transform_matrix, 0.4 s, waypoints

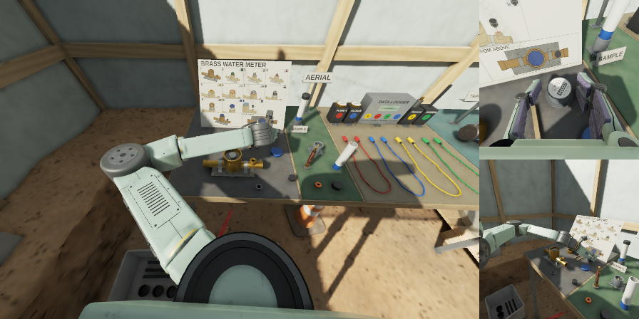R 814 -105 45, 77 -25 -58, -31 -95 0, 62. Camera 233 3 521, 65 3 -76, 4 -100 0
matrix: 0.554 -0.306 0.774 0.814 -0.181 -0.952 -0.247 -0.105 0.813 -0.003 -0.582 0.045; gripper: 0.062

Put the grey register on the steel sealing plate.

matrix: 0.555 -0.306 0.774 0.814 -0.181 -0.952 -0.247 -0.105 0.812 -0.003 -0.584 0.044; gripper: 0.039
